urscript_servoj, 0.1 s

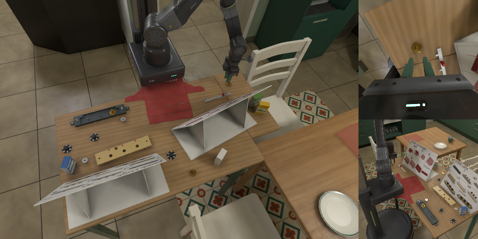R joints -69 50 105 -1 26 -7, 266 354 855, 1 -1 -100, 98 -21 1, 24. Torso joints 528. Base. Camera 967 -253 1770, -49 23 -84, 36 93 4
servoj([-1.2063, 0.8652, 1.8345, -0.0218, 0.4520, -0.1289])
rq_move(199)
set_torso([0.528])
set_base([0.000, 0.000, 0.0000])

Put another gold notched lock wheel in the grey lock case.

servoj([-1.2208, 0.8910, 1.7768, -0.0070, 0.4742, -0.2062])
